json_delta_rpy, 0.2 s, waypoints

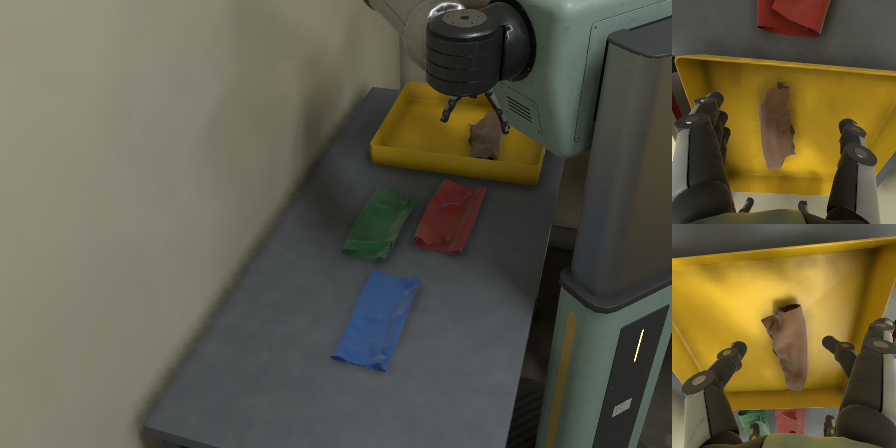R 599 -246 136, 1 1 -100, -74 -67 -1, 89, tips 0 -54 145, 23 96 134, 0 53 147, -23 100 131. L 465 -98 134, 0 0 -100, 74 68 0, 126, tips 0 76 145, 23 -75 147, 0 -74 146, -23 -74 146. Base. Camera -742 836 998, 72 -32 -61, -46 -89 -7

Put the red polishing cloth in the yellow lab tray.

{"right": {"position": {"x": -0.4, "y": -0.4, "z": -0.1}, "rotation": {"roll": -0.1, "pitch": -0.1, "yaw": 0.3}, "grip": 0.96, "thumb": {"thumb_x": 0.0, "thumb_y": -18.3, "thumb_z": 0.6}, "index": {"index_x": 0.0, "index_y": -16.4, "index_z": 9.3}, "middle": {"middle_x": 0.0, "middle_y": 16.4, "middle_z": 0.5}, "ring": {"ring_x": 0.0, "ring_y": -23.4, "ring_z": 14.3}}, "left": {"position": {"x": -0.4, "y": 0.2, "z": -0.2}, "thumb": {"thumb_x": 0.0, "thumb_y": 0.1, "thumb_z": 0.1}, "index": {"index_x": 0.0, "index_y": 0.4, "index_z": 0.2}, "middle": {"middle_x": 0.0, "middle_y": -0.4, "middle_z": -0.2}, "ring": {"ring_x": 0.0, "ring_y": -0.3, "ring_z": 0.0}}, "base": {"forward": -0.2, "left": -0.5, "turn_left": 0.0}}
